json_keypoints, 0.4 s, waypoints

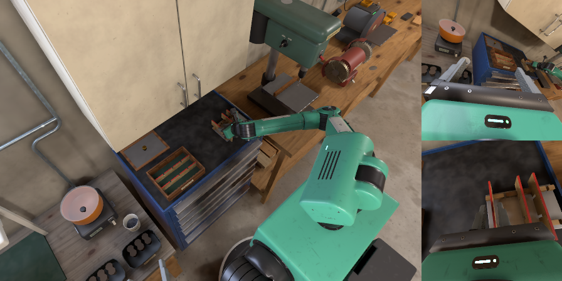R 659 -222 57, 75 1 -66, 1 -100 1, 24. L 301 437 248, 90 -35 -27, -24 -90 37, 110. Base. Camera 86 355 1134, 43 -37 -83, -66 -75 -1
{"right": {"points": [569.0, -223.1, 136.9, 658.6, -200.2, 57.3, 659.1, -244.6, 57.5]}, "left": {"points": [193.9, 479.3, 280.8, 286.0, 379.0, 272.0, 316.9, 495.8, 224.0]}, "base": [0.0, 0.0, 0.000]}

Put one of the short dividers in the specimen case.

{"right": {"points": [579.5, -226.3, 117.4, 668.9, -203.2, 37.5, 669.5, -247.6, 37.7]}, "left": {"points": [193.9, 479.4, 280.5, 286.0, 379.1, 271.9, 316.9, 495.8, 223.8]}}
